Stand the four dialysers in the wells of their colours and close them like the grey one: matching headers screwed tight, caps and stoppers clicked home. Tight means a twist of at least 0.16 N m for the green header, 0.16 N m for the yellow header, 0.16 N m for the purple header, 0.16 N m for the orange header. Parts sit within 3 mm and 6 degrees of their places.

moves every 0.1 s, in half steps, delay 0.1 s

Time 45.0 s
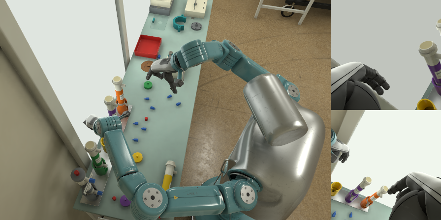C557 R497687403500600500415500553072t515488623i516605624m506544574e561679434 L439737381502600508585502447060t515491624i521416625m504416625e489692298

L615568503458482520500e507466553
L614568499456482520500
L614568494456482520500
L614570491456482517500
L612574491457482514500e522512634
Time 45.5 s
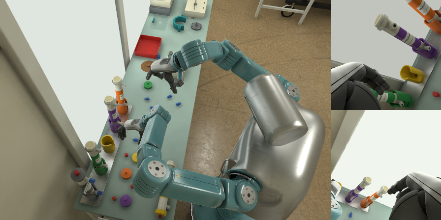C557 R497687403500600500415500553072t515488623i516605624m506544574e561679433 L473757379484592464593502463060t515491624i521416625m504416625e491685321

L610576492457482512500e530530639
L609578490459484510500e536546630
L605580488462486508500
L598582488468488507500
L585582491474490505500e528616568
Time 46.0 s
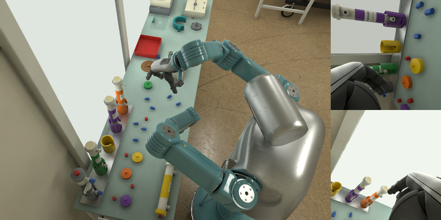C557 R497687403500600500415500553072t515488623i516605624m506544574e561679433 L501777375483571432597500476060t515491624i521416625m504416625e501699354

L560574494482492502500e517614537
L534558494491496501500e512576518
L515532497e509532511
L504510499499500498500
L500500500
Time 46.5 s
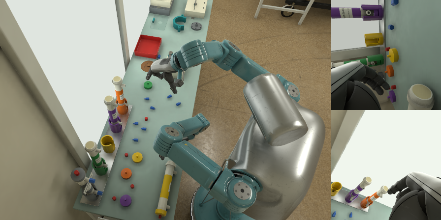C557 R497687403500600500415500553072t515488623i516605624m506544574e561679433 L510789374484564425598500479060t515491624i521416625m504416625e504716360

hold
L499504498
L498518494
L498536489e498534494
L496550486501500502500e496554486
